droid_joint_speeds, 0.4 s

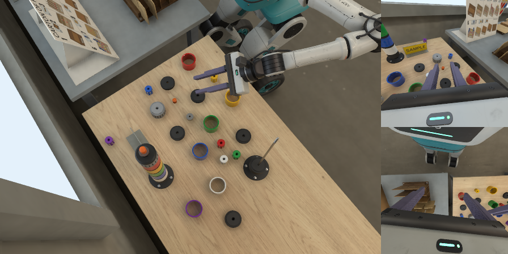R joints 128 4 -83 90 -51 98 -89, 300 53 297, 0 0 -100, 0 100 0, 128. L joints 73 113 -82 129 -68 23 -8, 441 375 150, 77 -37 -52, -28 -93 25, 37. Torso joints 201. Base. Camera 632 824 1132, -10 -31 -94, -91 41 -4

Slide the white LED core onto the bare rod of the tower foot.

[0.00, 0.00, 0.00, -0.01, 0.00, 0.01, 0.00, 0.00, 0.21, -0.02, -0.14, 0.00, -0.93, 0.44, 0.90, 0.71, -0.003, 0.000, 0.000, 0.000]
